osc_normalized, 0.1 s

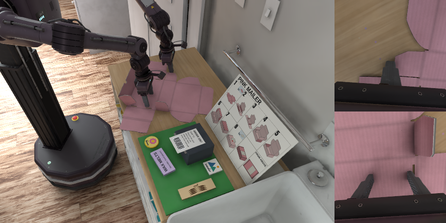R 554 -46 16, 13 0 -99, 1 -100 0, 73. L 618 180 14, 17 1 -99, 2 -100 0, 0. Base. Camera 810 -889 885, -13 66 -74, 98 20 0

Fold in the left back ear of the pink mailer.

[0.000, 0.000, 0.000, 0.000, 0.000, 0.000, -0.33, 0.000, -0.003, 0.029, 0.000, 0.000, 0.000, 0.99, 0.000, 0.000, 0.000]
